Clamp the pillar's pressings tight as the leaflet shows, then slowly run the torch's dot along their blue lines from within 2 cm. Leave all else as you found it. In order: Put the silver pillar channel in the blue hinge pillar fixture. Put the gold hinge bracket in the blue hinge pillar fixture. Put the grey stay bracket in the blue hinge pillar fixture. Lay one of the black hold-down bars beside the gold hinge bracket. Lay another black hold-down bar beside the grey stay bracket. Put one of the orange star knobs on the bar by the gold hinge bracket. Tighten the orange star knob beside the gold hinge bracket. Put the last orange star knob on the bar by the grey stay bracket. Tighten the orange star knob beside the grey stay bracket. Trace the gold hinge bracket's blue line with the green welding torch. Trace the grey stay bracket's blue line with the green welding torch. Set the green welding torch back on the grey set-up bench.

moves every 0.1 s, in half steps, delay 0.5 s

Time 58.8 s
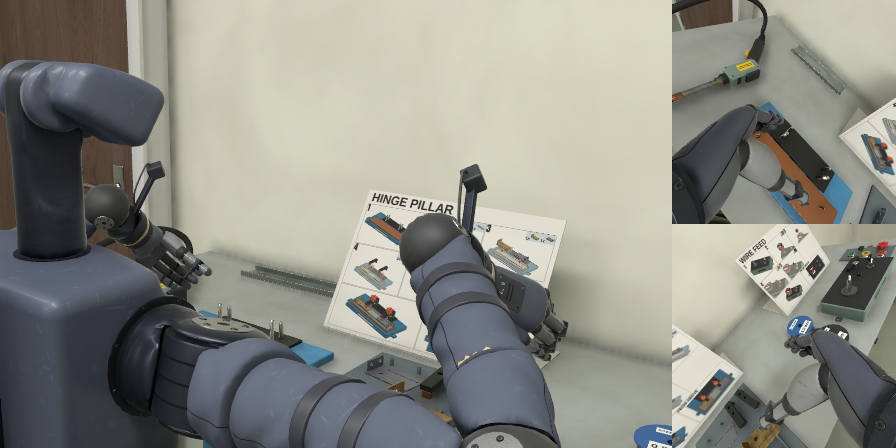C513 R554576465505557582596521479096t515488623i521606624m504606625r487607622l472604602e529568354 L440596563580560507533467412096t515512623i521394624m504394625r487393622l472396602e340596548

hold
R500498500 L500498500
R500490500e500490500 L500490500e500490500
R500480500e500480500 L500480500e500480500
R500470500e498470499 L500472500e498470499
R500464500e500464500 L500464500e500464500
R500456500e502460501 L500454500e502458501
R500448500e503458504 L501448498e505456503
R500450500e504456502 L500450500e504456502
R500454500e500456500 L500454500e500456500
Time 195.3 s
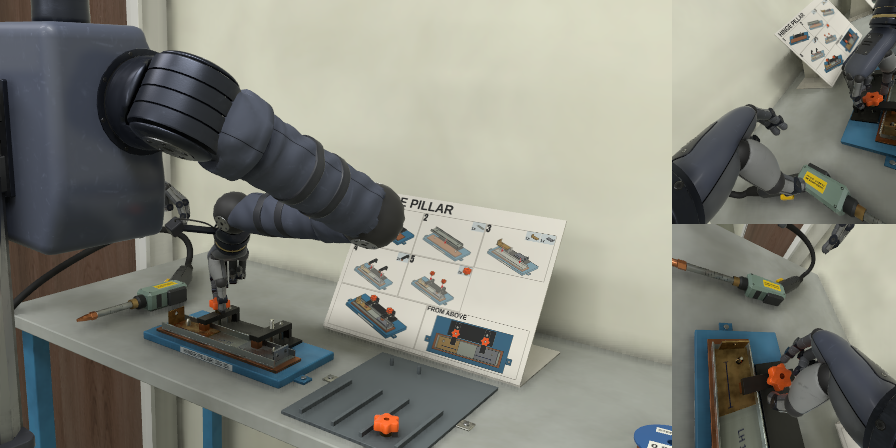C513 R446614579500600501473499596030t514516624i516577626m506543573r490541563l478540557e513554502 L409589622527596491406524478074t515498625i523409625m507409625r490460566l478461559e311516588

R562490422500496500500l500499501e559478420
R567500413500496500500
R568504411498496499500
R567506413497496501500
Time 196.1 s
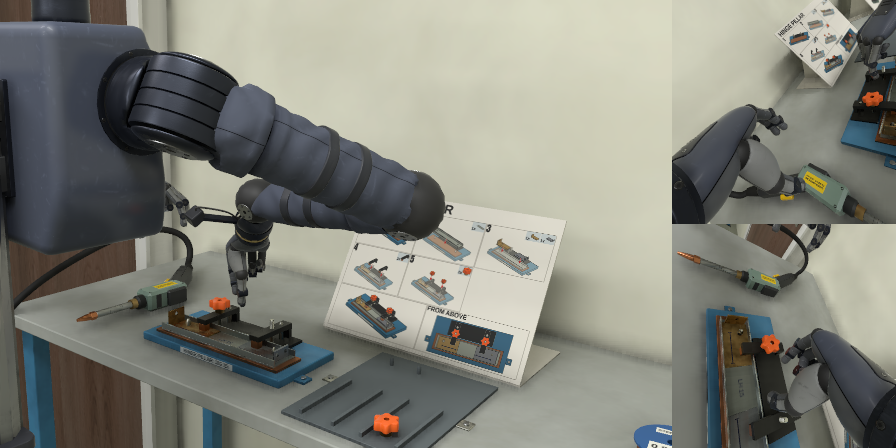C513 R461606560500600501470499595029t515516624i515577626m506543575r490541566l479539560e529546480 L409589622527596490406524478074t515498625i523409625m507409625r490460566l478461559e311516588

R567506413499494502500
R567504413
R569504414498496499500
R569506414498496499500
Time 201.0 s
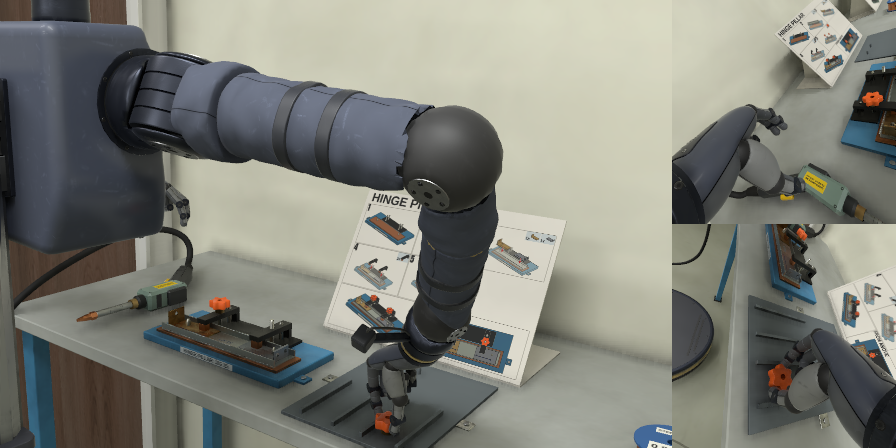C513 R520624487501600501459500591019t516522624i515568625m507543565r490541557l479541552e524520411 L409589622527596491406524478074t515498625i523409625m507409625r490460566l478461559e311516588

R453474575499484502500e534510549
R446484583500482500500e543506569
R445486586500482500500e544506581
R443486585500484500500
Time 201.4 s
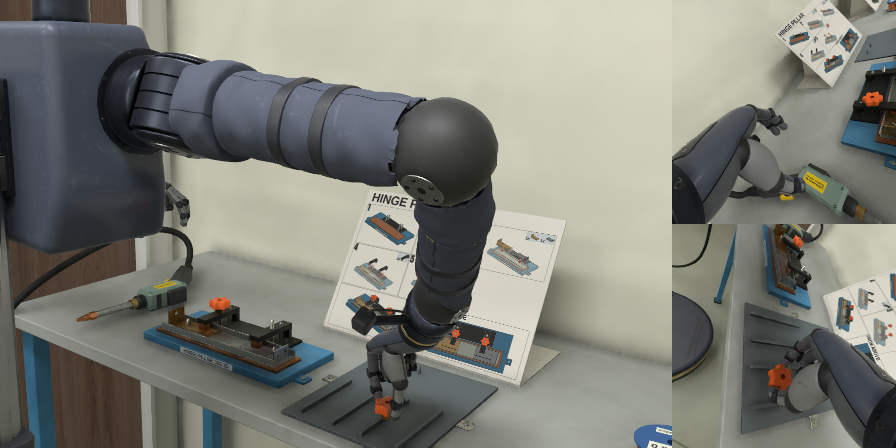C513 R518617489501600501457500590020t516522624i515568625m507545563r490542556l478542551e523518409 L409589622527596491406524478074t515498625i523409625m507409625r490460566l478461559e311516588

R443486585500484500500
R443486585500482500500
R443488585499482502500
R443488585499484502500e516504609
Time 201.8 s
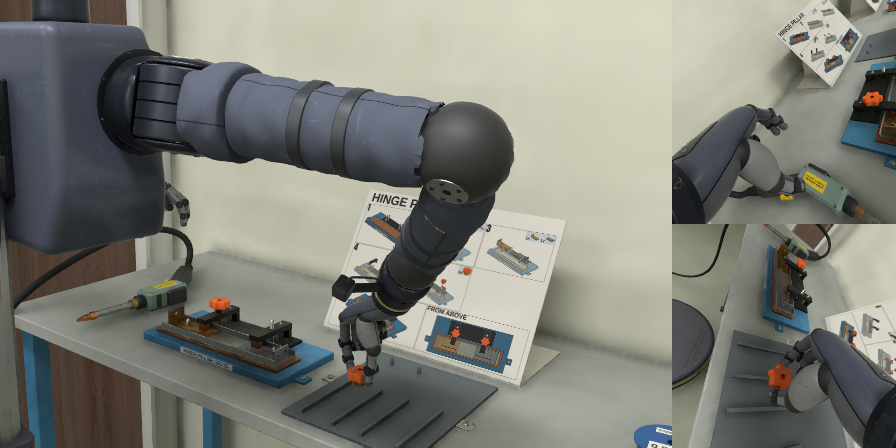C513 R507613507500600501446500584020t516522624i515568625m507545562r490543556l478542551e531520423 L409589623527596490406524478074t515498625i523409625m507409625r490460566l478461559e311516588

R445486586500484500500
R446486584502482501500t500518495
R444486584502482501500
R444486584500484500500e486506603
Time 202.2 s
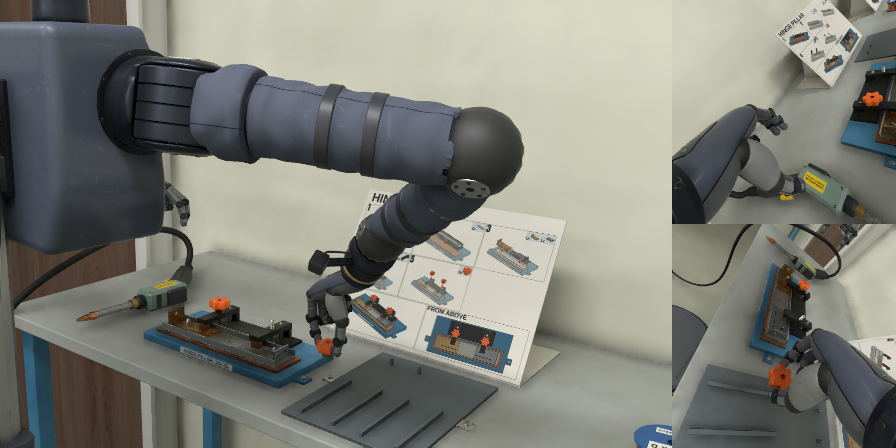C513 R495610525500600500435500576020t516522624i515568625m507545562r490543556l478542551e537523444 L409589622527596491406524478074t515498625i523409625m507409625r490460566l478461559e311516588

R447488581500484500500e479506597
R455494571500486500500e477506585
R470508545502490501500
R486520520
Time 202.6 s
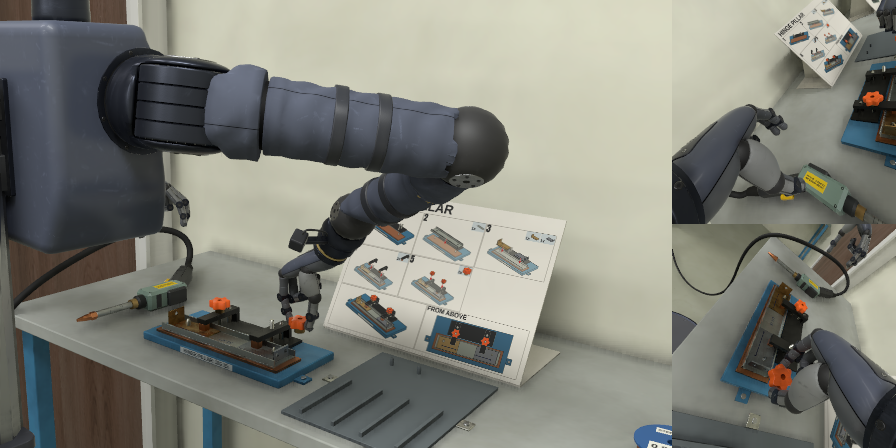C513 R483607544500600500426500567020t515522624i515569625m507545562r490543556l478542551e538524468 L409589622527596491406524478074t515498625i523409625m507409625r490460566l478461559e311516588

R496516503
hold
hold
hold
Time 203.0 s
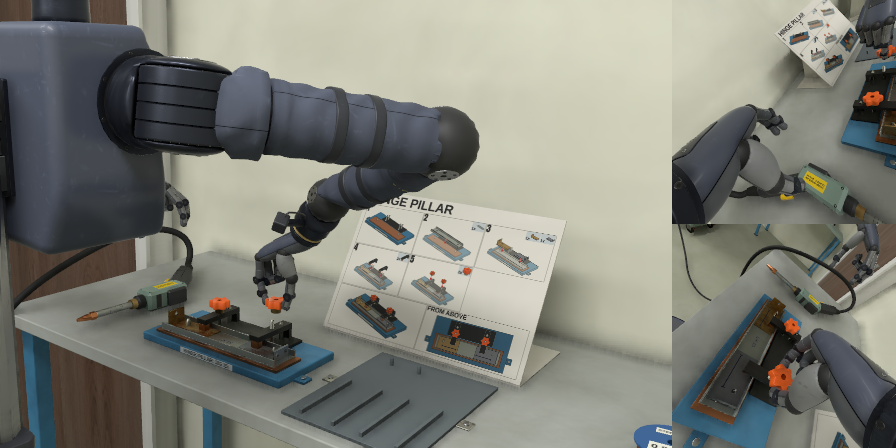C513 R473607559500600499419500559020t514522624i515569625m507545562r490543556l478542551e533526486 L409590623527596490406524478074t515498625i523409625m507409625r490460566l478461559e311516588

R500500500501500498500
R498504499501500494500
R498508499502500492500
R499508497
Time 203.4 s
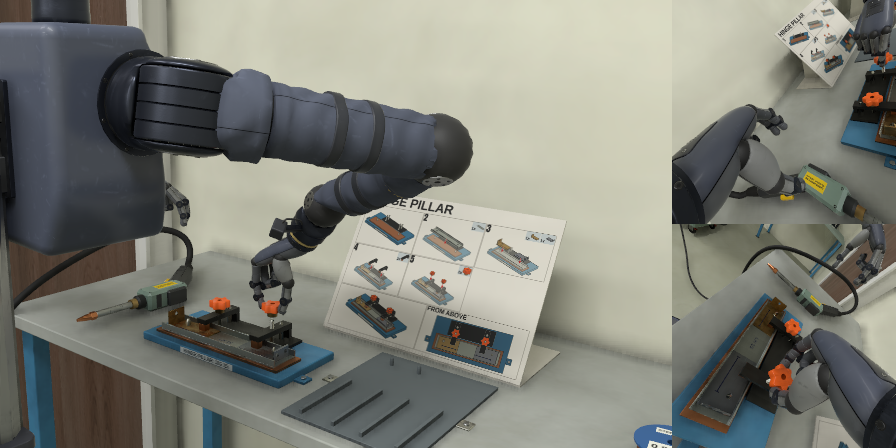C513 R473609559499600500419500559020t514522624i515569625m507545562r490543556l478542551e532528486 L409589622527596491406524478074t515498625i523409625m507409625r490460566l478461559e311516588

R499508497
R500510500
R500510500t502518496
R500508500
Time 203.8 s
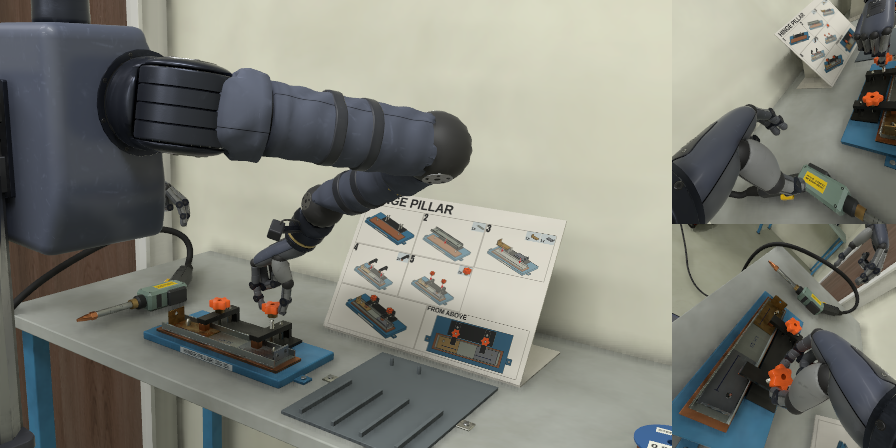C513 R472610559503600501419502559020t514522624i515569625m507545562r490543556l478542551e532527487 L409589622527596491406524478074t515498625i523409625m507409625r490460566l478461559e311516588

R500508500
R500508500
R500508500
hold
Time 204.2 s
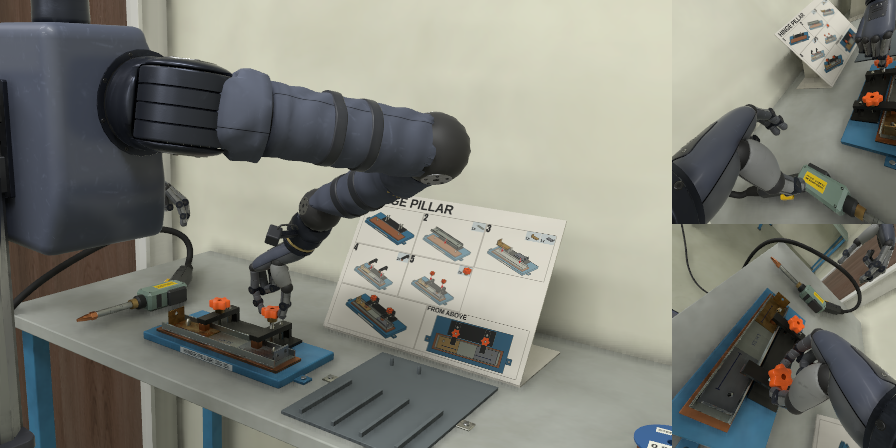C513 R472612559503600501419502559020t514522624i515569625m507545562r490543556l478542551e532528488 L409589622527596491406524478074t515498625i523409625m507409625r490460566l478461559e311516588

hold
Rt501513497i502488497
Rt500504499i500496499
Rt500499500i500501500
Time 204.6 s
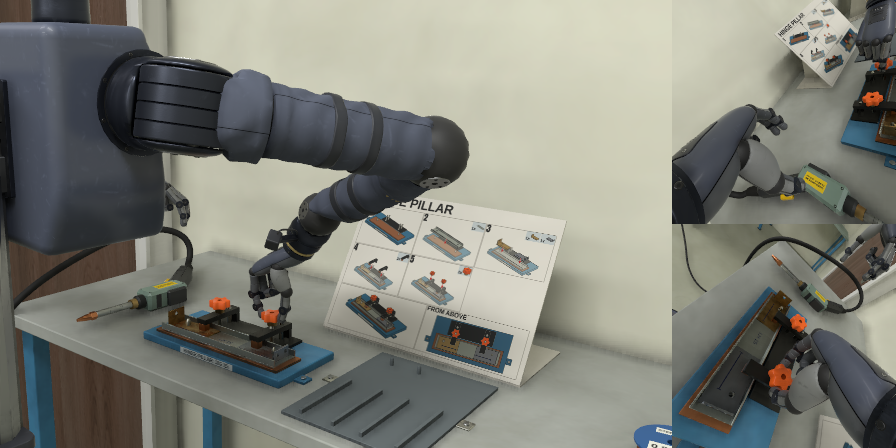C513 R472613559503600501419502559020t515522624i515568625m507545562r490543556l478542551e532529488 L409589622527596491406524478074t515498625i523409625m507409625r490460566l478461559e311516588

R501502498t500498500i500502500
Rt500497500i500503500
Rt500496500i500504500
Rt500489500i500513500m500499505r500500503l501498503
Rt500491500m500498507r500499504l501497504
Rm500499508r500498507l500499504
Rm500500506r500499504l500499502
Rm500500505r500501504l500500502
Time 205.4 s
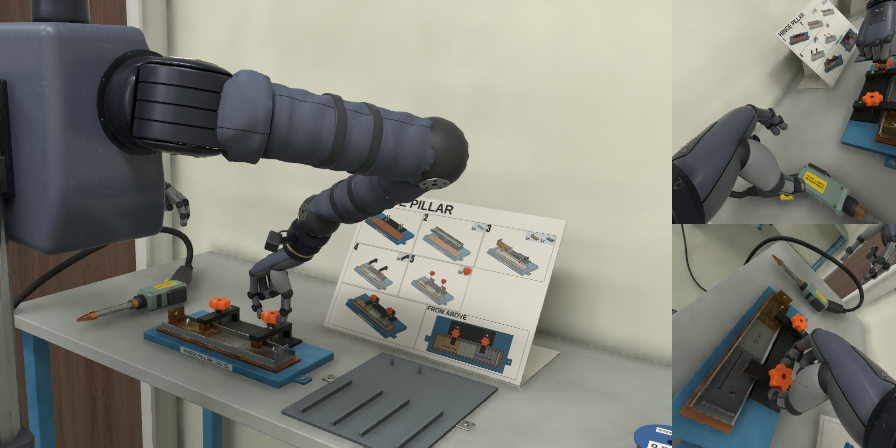C513 R472614559503600501419502559025t515519624i515572625m507545562r490543556l478542551e532529488 L409589622527596490406524478074t515498625i523409625m507409625r490460566l478461559e311516588

Rr500500502
Rr500500502l500500502
hold
Rr500499501l500500502
